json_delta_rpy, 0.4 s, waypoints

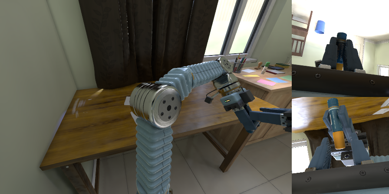R 426 267 929, -6 86 -50, -100 -7 0, 41. L 425 271 878, 22 -71 -67, 96 30 0, 18. Camera -3 88 1167, 23 82 -52, 96 -27 0

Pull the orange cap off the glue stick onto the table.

{"right": {"position": {"x": 0.3, "y": 0.2, "z": 0.1}, "rotation": {"roll": 0.5, "pitch": -0.1, "yaw": 0.0}, "grip": 0.01}, "left": {"position": {"x": -0.1, "y": 0.1, "z": 0.1}, "grip": 0.00}}
